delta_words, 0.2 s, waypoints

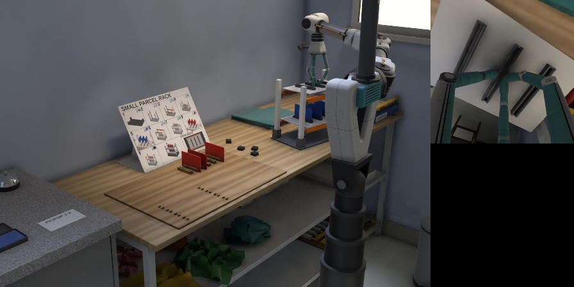R 478 675 2569, 1 100 -6, 79 2 61, 7, tips 0 -14 199, 4 7 197, -4 6 197. Base. Camera 945, 0 36 93, 100 0 0

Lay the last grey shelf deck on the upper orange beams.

R down 5 away 1 tipright 1 open 20t500528489i477482486m523481486 B500500500
